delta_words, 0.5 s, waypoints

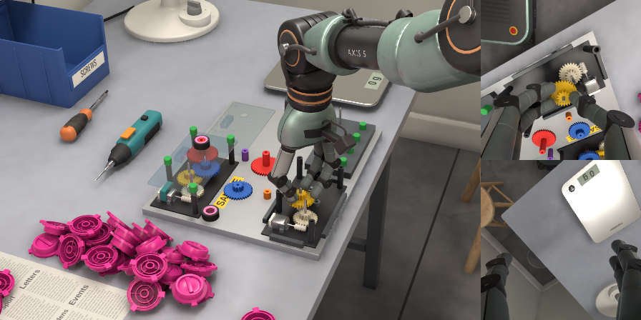R 214 518 1384, 0 100 0, -83 0 -55, 126, tips 0 -75 146, 12 74 147, -12 74 147. L 64 680 858, -5 100 -1, -81 -5 -59, 17, tips 0 19 145, 12 -15 147, -12 -15 146. Base. Camera 735, -2 59 81, 100 4 0

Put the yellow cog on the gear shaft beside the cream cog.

R right 0 tipaway 0 L down 10 close 15t500491497i500507498m500506497 B500500500
